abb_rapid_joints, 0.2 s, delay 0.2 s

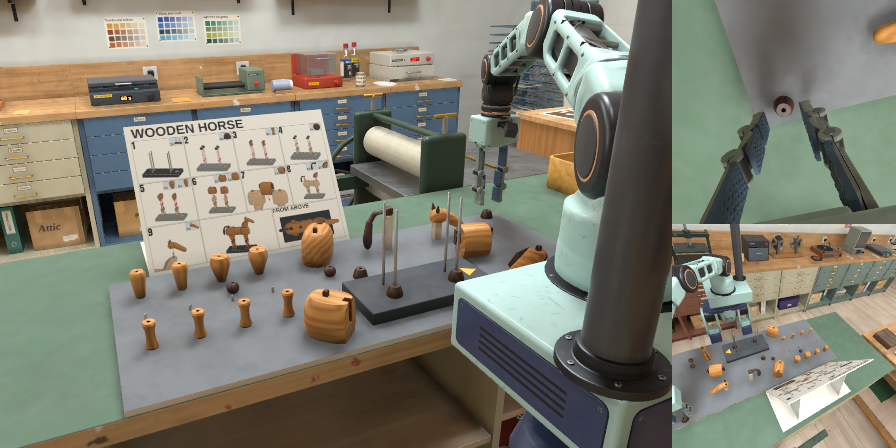R joints 32 69 11 42 -11 70 -24, 637 -320 68, 0 0 -100, 0 100 0, 39. Torso joints 430. Base. Camera -340 495 479, 85 -37 -37, -41 -91 -2
MoveAbsJ [31.7,69.4,11.0,41.9,-10.8,69.6,-24.2], vmax, fine, tool0;
g_MoveTo 39.1;
Set_torso [429.6];
Set_base [0.0,0.0,0.0];

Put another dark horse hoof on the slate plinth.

MoveAbsJ [31.5,72.9,10.6,40.8,-10.9,67.1,-24.3], vmax, fine, tool0;
Set_base [0.1,0.0,0.0];
